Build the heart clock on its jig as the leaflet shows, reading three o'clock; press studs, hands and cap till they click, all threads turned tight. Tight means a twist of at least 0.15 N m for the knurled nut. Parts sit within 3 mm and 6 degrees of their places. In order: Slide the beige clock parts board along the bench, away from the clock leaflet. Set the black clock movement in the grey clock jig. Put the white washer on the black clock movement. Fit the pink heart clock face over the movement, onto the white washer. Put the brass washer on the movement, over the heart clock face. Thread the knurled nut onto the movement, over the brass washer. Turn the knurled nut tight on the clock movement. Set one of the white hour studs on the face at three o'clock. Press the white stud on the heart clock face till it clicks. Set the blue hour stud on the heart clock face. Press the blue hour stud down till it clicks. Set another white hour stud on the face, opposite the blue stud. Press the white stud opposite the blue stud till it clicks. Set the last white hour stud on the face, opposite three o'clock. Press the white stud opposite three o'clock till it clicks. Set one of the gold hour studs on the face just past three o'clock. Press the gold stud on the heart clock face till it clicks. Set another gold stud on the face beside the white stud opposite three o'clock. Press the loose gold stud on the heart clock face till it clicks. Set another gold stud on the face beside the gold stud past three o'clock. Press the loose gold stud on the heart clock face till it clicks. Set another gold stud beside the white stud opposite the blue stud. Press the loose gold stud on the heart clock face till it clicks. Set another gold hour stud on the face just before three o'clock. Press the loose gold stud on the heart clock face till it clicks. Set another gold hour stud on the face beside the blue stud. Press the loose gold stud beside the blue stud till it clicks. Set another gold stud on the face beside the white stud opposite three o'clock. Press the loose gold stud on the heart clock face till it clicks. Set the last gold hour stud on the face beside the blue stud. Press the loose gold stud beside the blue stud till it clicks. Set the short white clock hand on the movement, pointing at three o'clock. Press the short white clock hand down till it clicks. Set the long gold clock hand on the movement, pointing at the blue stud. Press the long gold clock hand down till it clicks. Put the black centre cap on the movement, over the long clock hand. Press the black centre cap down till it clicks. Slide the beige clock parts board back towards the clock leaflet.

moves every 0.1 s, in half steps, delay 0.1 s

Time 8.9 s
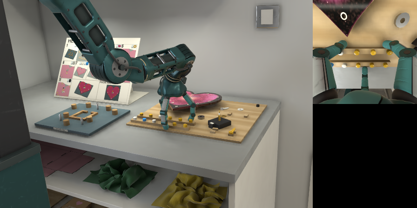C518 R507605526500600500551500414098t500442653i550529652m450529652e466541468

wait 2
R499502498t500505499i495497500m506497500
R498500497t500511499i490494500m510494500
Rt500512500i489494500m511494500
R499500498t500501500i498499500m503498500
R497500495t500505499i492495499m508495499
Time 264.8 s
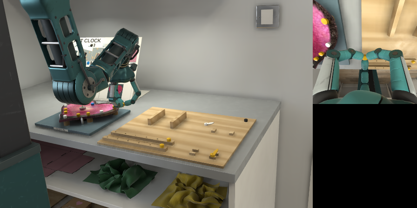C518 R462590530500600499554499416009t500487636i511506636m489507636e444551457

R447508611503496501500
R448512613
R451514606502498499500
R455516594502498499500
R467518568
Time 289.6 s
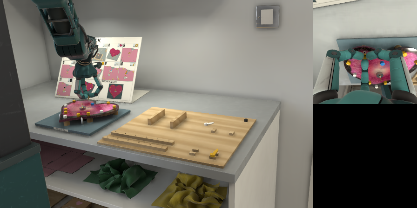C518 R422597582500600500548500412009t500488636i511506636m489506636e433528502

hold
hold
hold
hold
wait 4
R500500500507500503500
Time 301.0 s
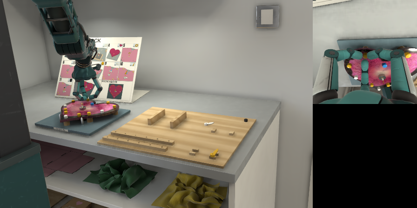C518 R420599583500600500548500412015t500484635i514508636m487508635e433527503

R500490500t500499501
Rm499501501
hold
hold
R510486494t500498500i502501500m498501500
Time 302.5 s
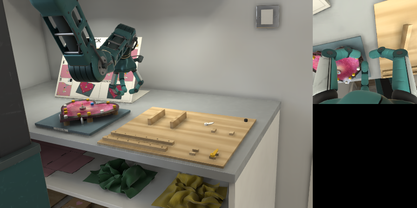C518 R467588556500600500530500405024t500480637i517510636m482510636e449543480

R615504435500518500500
R613506436500518500500
R613512436499516498500
R613516436499516498500
R612518437499518498500
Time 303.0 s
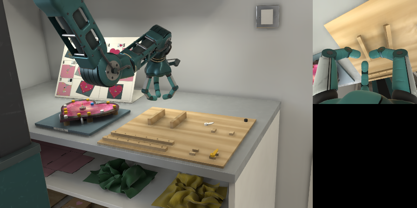C518 R499590539500600500514500401024t500480637i517510636m482510636e459544471

R613524436499518498500
R612530437499516498500
R605542442500514500500
R591550450500512500500
R560552465499508498500
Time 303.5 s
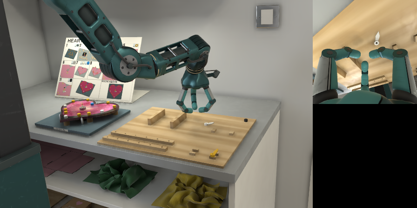C518 R529599522499600500499500400024t500480637i517510636m482510636e473540468

R527546483499504498500
R508534495
R500520500
R498510501
hold
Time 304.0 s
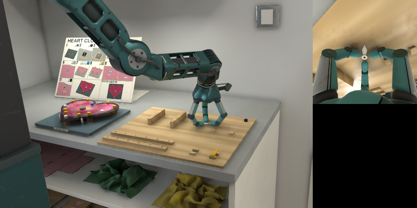C518 R535609518499600500496500400024t500480637i517510636m482510636e479536468

R501502502
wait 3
Rt500499500
Rt500499501
hold
Rt500499501
hold
hold
R497500499t500504500i496498500m504498500
Rt500505500
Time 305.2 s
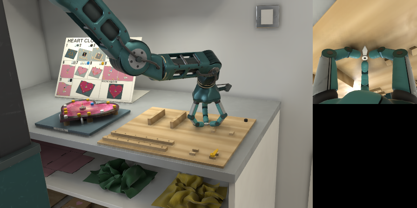C518 R535609518500600500496500400024t500480636i517510636m482510636e479536468

R499502498m504498500
Rt500504500i496498500m504498500
Rt500503500i496498500m504498500
Rt500503500m504498500
Rt500499500i500500501m502499500
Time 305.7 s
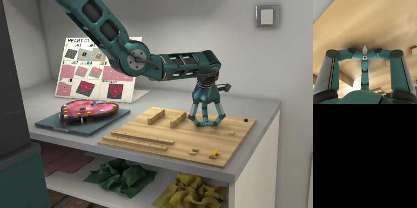C518 R535609518500600500496500400011t500486636i512507636m488507636e479536468

Rt500499500i500500499m500500499
R500500500
R500490500
R497476502500496500500
R486456516502476499500
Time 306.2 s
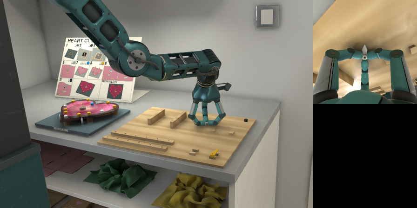C518 R535607518500600500497500400012t500485636i512507636m488507636e479537467

R471446530500452500500
R458450543500432500500
R451462550500420500500
R446472550498414501500
R445476548499414503500
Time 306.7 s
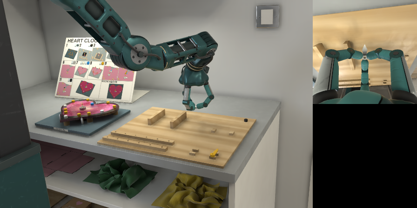C518 R526596526501600500543500410012t500485636i512507636m488507636e480534473

R444480547501414502500
R444484547502414499500
R448486549504416495500
R451488554509416492500
R457490560517418485500
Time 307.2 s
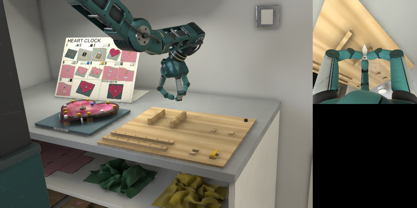C518 R510591541503600503598498479012t500485636i512507636m488507636e481524487

R460492565522422479500
R459492563525422472500
R457494560525424468500
R447496552522424467500
R439496538520426464500
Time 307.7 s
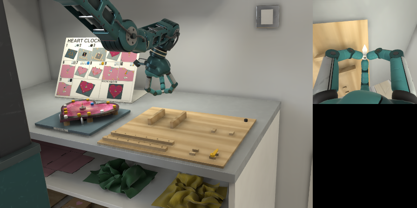C518 R498589559515594530583472548012t500485636i512507636m488507636e471525494

R430496516522428460500
R427498496524436459500
R453498489516460473500
R485496495
hold
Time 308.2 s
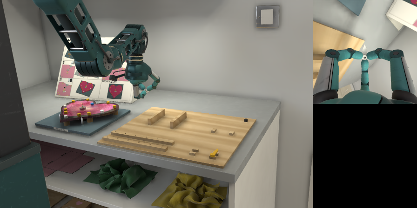C518 R483587562520581555536442573012t500485636i512507636m488507636e454540483

hold
hold
hold
R462500481512474478500
R429500466521446458500
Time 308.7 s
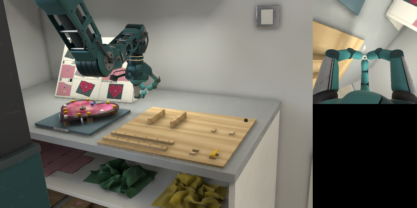C518 R483587562520580556534441573012t500485636i512507636m488507636e453540483

R420498477510434456500
R428496502489432460500
R440498533466434472500
R453500553448438481500
R455500552442436487500
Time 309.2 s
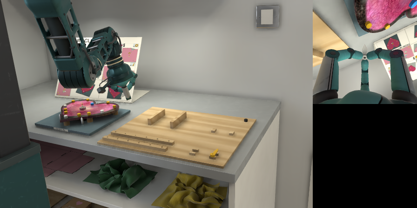C518 R463587562508581558466447578012t500485636i512507636m488507636e442545475

R447498536444434490500
R440496509451432490500
R434496489458428489500
R431500472465422489500
R430504463472420489500
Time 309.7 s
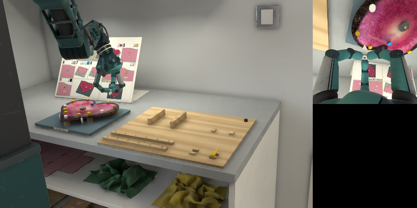C518 R447587566495599514416488552012t500485636i512507636m488507636e437530500

R430506463483418487500
R432508470491416489500
R433510476497414495500
R436510484499418498500
R448514488500434500500
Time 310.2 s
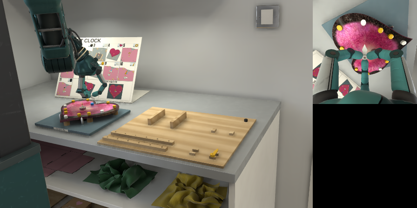C518 R428589557500600500403500477012t500485636i512507636m488507636e426537490

R464518492501452502500
R481518496501474502500
R494514499
R500508500
R500504500
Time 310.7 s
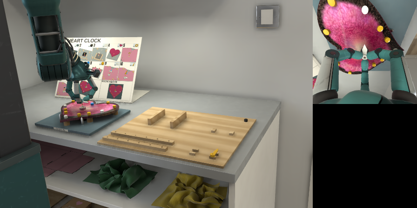C518 R421593556500600500414500448012t500485636i512507636m488507636e424541483

R500502500
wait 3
R500500500
hold
hold
R500502500
R500504500500502500500
R500508500
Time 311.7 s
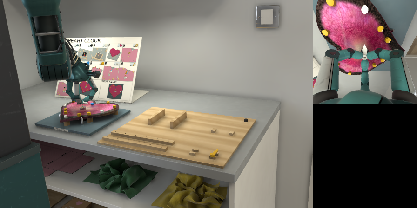C518 R421594556499600500414500449012t500485636i512507636m488507636e425541483

R500512500
R500514500
R500514500
R500508500
hold
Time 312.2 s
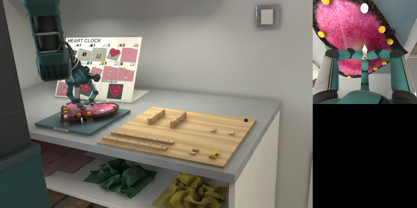C518 R421597556499600500414500449012t500485636i512507636m488507636e424541483

hold
R500500500
hold
R500502500t500499500i501501501m499501501
Rt500497500i503502501m497502501
Rt500495500i505503501m495503501
hold
R500498500
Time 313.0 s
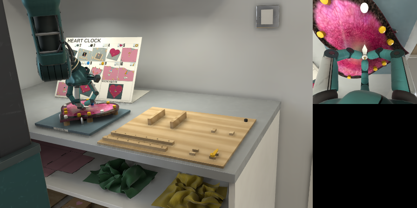C518 R421598556499600500414500449018t500483636i514508636m485508636e424541483

R500496500
R500492500
R500488500
hold
hold
